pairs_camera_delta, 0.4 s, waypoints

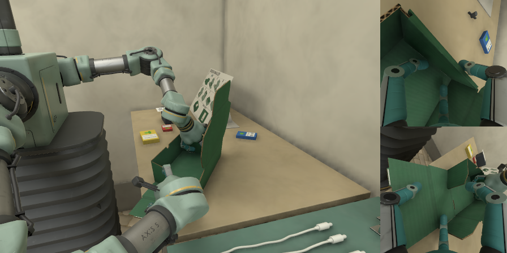R -61 183 666, -21 19 96, 76 -58 28, 96, tips 0 -56 147, 48 28 147, -49 28 147. L 50 77 950, 41 54 74, 39 -83 39, 66, tips 0 41 143, 35 -21 143, -35 -20 143. Base. Camera 441, -3 -94 -34

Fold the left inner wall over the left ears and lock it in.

R: position x=+0 y=+11 z=+4 grip=+1 thumb thumb_x=+0 thumb_y=-1 thumb_z=+0 index index_x=+1 index_y=+0 index_z=+0 middle middle_x=+0 middle_y=+0 middle_z=+0 | L: position x=-1 y=+0 z=+0 thumb thumb_x=+0 thumb_y=+0 thumb_z=+0 index index_x=+0 index_y=+0 index_z=+0 middle middle_x=+0 middle_y=+1 middle_z=+0 | base forward=+0 left=+0 turn_left=+0.0
